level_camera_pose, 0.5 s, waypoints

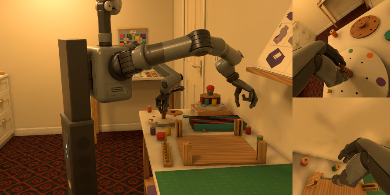R 482 377 1472, 0 100 0, 95 0 -33, 44, tips 16 17 124, 26 77 125, 6 77 125, -13 40 67. L 96 491 1791, -1 100 0, 37 0 -93, 17, tips 17 -28 123, 25 -62 124, 6 -62 124, -14 -42 56. Base. Camera 560, 0 22 98, 100 2 0
R620594618500600500595500467044t500500500i500500500m500500500r500500500 L524623698499600500537500407017t500500500i500500500m500500500r500500500 B500500500

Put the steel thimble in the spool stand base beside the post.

Ri501500500r500500499 L524623698500600500433500426002t503470489i499514495m500512495 B500500501
